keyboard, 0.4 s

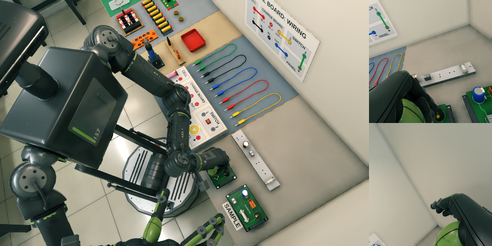R -84 471 44, 46 39 80, 89 -13 -44, 96, tips 15 -12 123, 21 106 124, 4 106 125, -13 107 122, -28 104 102. L -29 872 202, 23 95 -21, -78 5 -63, 0, tips 21 -45 80, 17 -48 124, 6 -44 75, -10 -40 66, -23 -39 60. Camera 1749, -18 89 41, 98 20 0

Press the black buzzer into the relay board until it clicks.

L> d1 f1 w1 i6 e11 l1
